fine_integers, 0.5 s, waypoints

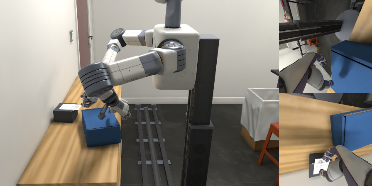R 520 -200 118, 82 -35 -45, -21 54 -81, 31, tips 15 24 124, 24 70 125, 6 70 125, -10 40 66, -22 39 59. L 312 -4 121, 29 -75 -60, 91 3 40, 58, tips 16 -11 125, 23 -83 125, 6 -84 125, -10 -40 66, -21 -39 60. Base. Camera 218 1297 730, -2 -94 -35, -100 1 1
51971,-20049,11787,-7889,20282,-9410,3096,1479,2364,12401,2368,6952,12534,625,6969,12547,-1027,4030,6587,-2178,3915,5927,31232,-446,12145,16997,14527,-3728,5763,1566,-1091,12483,2348,-8333,12542,624,-8374,12536,-976,-4012,6621,-2125,-3932,5984,0,0,0

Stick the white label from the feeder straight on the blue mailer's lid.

51760,-21047,10187,-11054,16862,-10043,3129,1489,2348,12495,2366,7021,12604,623,6976,12544,-1057,4049,6577,-2135,3864,5888,31166,-385,12134,17164,14508,-3679,5797,1545,-1070,12482,2419,-8372,12545,620,-8394,12540,-986,-3991,6574,-2156,-3934,5984,-5,77,3
